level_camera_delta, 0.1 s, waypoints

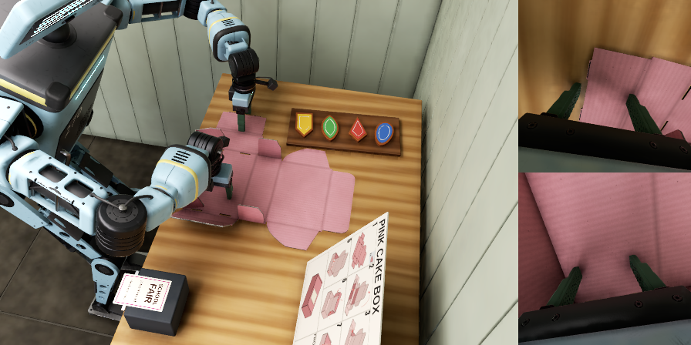R -130 1102 857, 3 99 12, 98 0 -22, 78. L -51 1103 1148, -1 100 -6, -20 -6 -98, 74. Base. Camera 1118, 0 77 64, 100 1 0

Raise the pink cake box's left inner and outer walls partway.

R500512501501500500500 L500504491497500501501 B500500500
